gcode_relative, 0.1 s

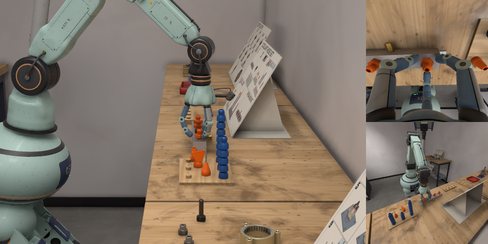R 468 -82 913, -1 1 -100, -54 -84 0, 41, tips 0 -29 146, 25 14 146, -25 14 147. Base. Camera 405 -1854 1410, 1 97 -25, 100 -1 0

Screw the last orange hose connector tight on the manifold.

G91 G1 X0.0 Y0.0 Z0.0 A0.3 B-0.1 C12.5 S40.8
